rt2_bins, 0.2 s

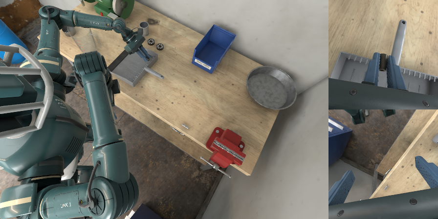R 283 55 1215, 0 0 -100, 0 100 0, 110. L 446 403 998, 53 -46 -71, -66 -75 -1, 14. Camera 400 -237 1781, 10 37 -92, 98 -19 3

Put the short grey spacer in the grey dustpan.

0 128 128 128 128 128 128 0 110 135 107 129 128 121 255
